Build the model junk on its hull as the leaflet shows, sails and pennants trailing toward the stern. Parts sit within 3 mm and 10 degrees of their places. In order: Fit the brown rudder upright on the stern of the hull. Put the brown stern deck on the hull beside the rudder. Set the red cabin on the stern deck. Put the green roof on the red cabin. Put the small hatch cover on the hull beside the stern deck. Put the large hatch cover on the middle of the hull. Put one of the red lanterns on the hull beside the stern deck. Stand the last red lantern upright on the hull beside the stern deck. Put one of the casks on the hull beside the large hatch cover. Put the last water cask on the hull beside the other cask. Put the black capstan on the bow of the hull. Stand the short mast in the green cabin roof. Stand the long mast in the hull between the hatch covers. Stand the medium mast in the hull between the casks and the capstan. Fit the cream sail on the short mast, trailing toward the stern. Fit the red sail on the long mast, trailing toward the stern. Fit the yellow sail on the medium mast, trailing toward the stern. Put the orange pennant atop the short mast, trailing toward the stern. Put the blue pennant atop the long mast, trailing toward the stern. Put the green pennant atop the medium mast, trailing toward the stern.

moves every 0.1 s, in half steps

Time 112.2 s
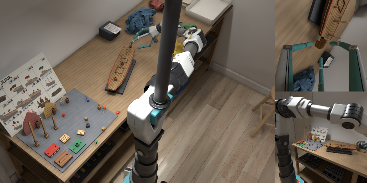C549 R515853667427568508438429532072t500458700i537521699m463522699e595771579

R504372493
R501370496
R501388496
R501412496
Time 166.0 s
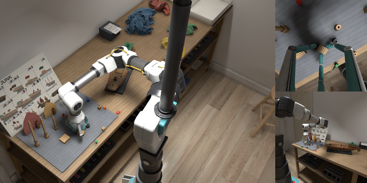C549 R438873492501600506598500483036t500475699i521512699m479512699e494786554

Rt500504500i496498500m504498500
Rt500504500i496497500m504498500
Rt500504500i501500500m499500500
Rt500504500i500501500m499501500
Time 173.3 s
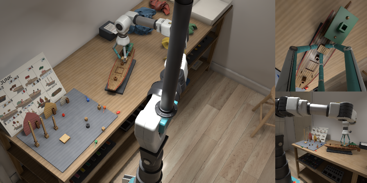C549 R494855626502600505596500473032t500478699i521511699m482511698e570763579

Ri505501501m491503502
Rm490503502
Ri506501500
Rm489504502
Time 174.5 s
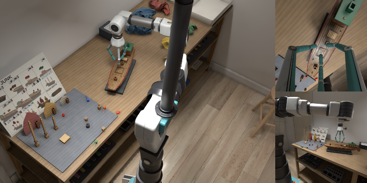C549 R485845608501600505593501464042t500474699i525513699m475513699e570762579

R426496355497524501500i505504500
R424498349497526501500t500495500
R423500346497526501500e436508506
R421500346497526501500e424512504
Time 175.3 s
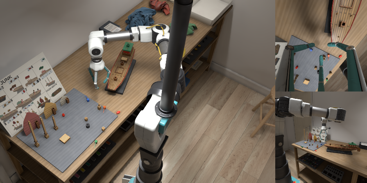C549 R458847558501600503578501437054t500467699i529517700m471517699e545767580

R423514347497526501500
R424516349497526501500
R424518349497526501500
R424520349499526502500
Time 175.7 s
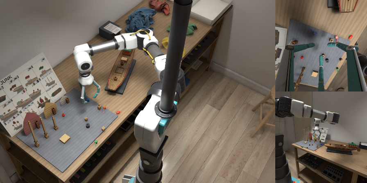C549 R445850533501600502567501426054t500467699i529517700m471517699e525772575

R424522349499526502500
R424526349499526502500e382530436
R423528351496526503500e385528426
R426526355496526503500
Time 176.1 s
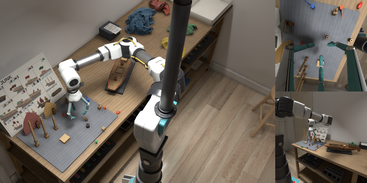C549 R432855508501600501555500417054t500467699i529517700m471517699e503777564

R429526361499524502500
R435524368499524502500
R439526377499524502500
R454532405
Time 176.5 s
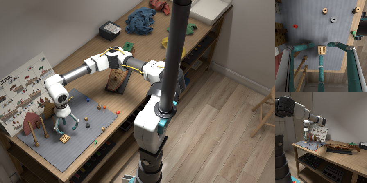C549 R422859488501600500544500410054t500467699i529517700m471517699e486782548

R471540438499510502500
R487532469
R496518487
R500506496
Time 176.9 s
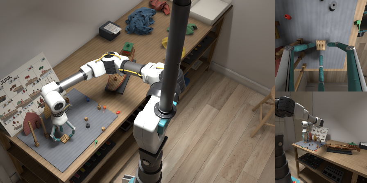C549 R418865480500600500540500408054t500467699i529517700m471517699e482785542

hold
hold
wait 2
R500516500
R500532500500498500500
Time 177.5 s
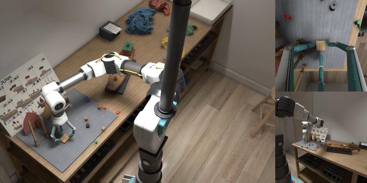C549 R418865480500600500540500408054t500467699i529517700m471517699e482786542

R500542500
R501538498
R501524498
R501512498
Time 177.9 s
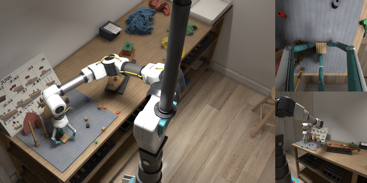C549 R418872481500600500541500409054t500467699i529517700m471517699e483789541

hold
Rt500502500i497499500m502499500
Rt500504500i495498500m504497500
Rt500504500i495497500
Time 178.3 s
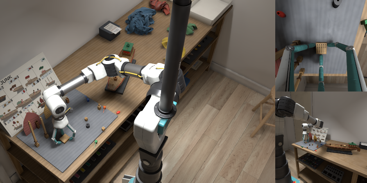C549 R418873481500600500541500409050t500469699i527516700m473516699e483789541

Rt500504500i495497500m504498500
Rt500504500i495497500m504498500
Rt500499500i500500499m504498500
Rt500501500i498498499m501500500
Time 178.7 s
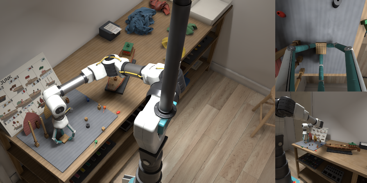C549 R418873481500600500541500409044t500471699i524515700m477513700e483789541

Rt500505499i493495498m505497499
Rt500508498i491494498m505497498
hold
Rt500506499i493494498
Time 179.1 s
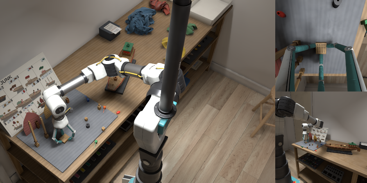C549 R417873481500600500541500409041t500472699i523515699m478513699e483789541

Rt500505499m505497499
hold
hold
R504474502
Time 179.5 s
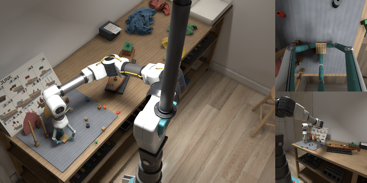C549 R418873481500600500541500409041t500472699i523515699m478513699e483789541

R510452512
R528438541502496501500
R548442574502494501500
R563448602500490500500i494493498
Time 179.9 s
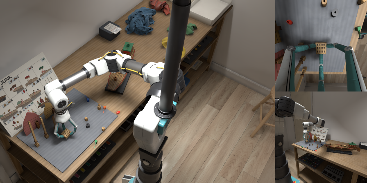C549 R420866485500600500542500409041t500472699i523515699m478513699e487785548

R572452615500490500500
R577452622501490498500
R580450628501488498500
R581450631501488498500
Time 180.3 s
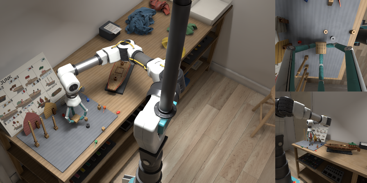C549 R432857505499600500547500412041t500471699i524514699m478513699e503779563

R583452632501488498500
R583454632501488498500
R582456634501488498500
R584460635501488498500
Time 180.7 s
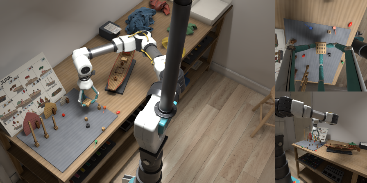C549 R447849531499600500554500416041t500471699i524514699m478513699e525773575

R584464635501488498500e632460536
R586468636501488498500
R586470636500488500500
R585474637501488498500
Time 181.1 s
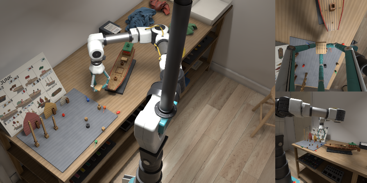C549 R460844551500600500559500420041t500471699i524514699m478513699e547767580

R585476637501488498500
R585480637501488498500m503497499
R585482637503490499500
R583482632502490501500
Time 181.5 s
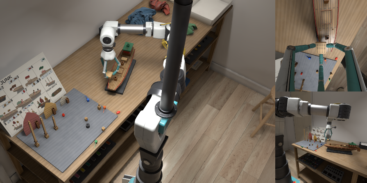C549 R476840578500600500566500424041t500471699i524514699m478512699e565763580

R579490623502490501500
R567516606501490498500
R552544583501492498500
R531562549
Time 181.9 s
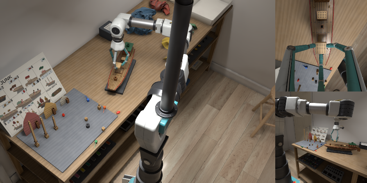C549 R488842598500600500570500428041t500471699i524514699m478512699e574762578

R516562522
R506542505
R501520498
hold
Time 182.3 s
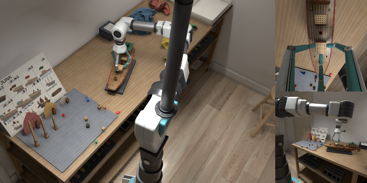C549 R490851601500600500570500429041t500471699i524514699m478512699e575763578

R500500496502500501500
hold
hold
hold
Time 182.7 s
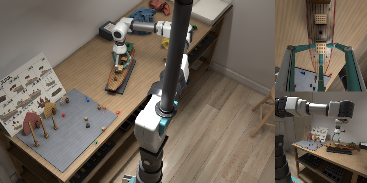C549 R490851601500600500570500429041t500471699i524514699m478512699e575763578

hold
R499500497
R497504496500502500500
R497508496
R499510497
